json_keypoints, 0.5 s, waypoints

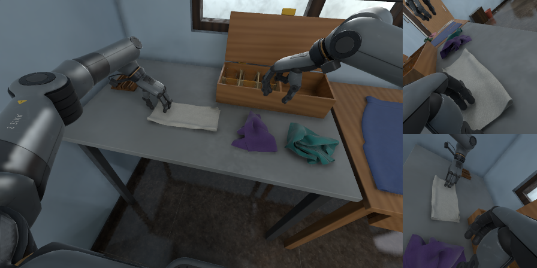R 598 -115 188, 0 1 -100, 57 82 0, 40, tips 17 19 124, 26 75 125, 6 75 125, -13 41 67. L 657 309 17, 0 -4 -100, 4 100 -4, 45, tips 17 -16 123, 26 -77 124, 6 -77 124, -13 -40 67. Base. Head 12 49. Camera 126 15 507, 65 13 -75, 20 -98 0
{"right": {"points": [598.7, -116.3, 308.1, 581.4, -139.9, 188.0, 615.5, -90.9, 188.3], "thumb": [16.6, 18.9, 123.5], "index": [26.1, 75.1, 124.5], "middle": [5.6, 75.1, 124.5], "ring": [-13.2, 40.8, 66.7]}, "left": {"points": [656.4, 313.8, 137.3, 658.0, 341.2, 16.0, 655.3, 276.0, 18.9], "thumb": [16.8, -15.6, 123.4], "index": [26.3, -77.5, 124.4], "middle": [5.6, -77.4, 124.5], "ring": [-13.1, -40.4, 67.0]}, "base": [0.0, 0.0, 0.000], "head": [0.202, 0.851]}

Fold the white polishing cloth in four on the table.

{"right": {"points": [599.4, -115.9, 307.9, 582.0, -139.7, 187.8, 616.2, -90.4, 188.0], "thumb": [16.7, 18.2, 123.6], "index": [26.0, 75.2, 124.5], "middle": [5.6, 74.7, 124.5], "ring": [-13.3, 40.8, 66.8]}, "left": {"points": [656.4, 314.8, 134.4, 657.6, 338.6, 13.1, 655.2, 279.2, 16.0], "thumb": [16.9, -16.2, 124.1], "index": [26.2, -76.1, 124.6], "middle": [5.6, -75.4, 124.4], "ring": [-13.2, -40.5, 66.4]}, "head": [0.203, 0.848]}
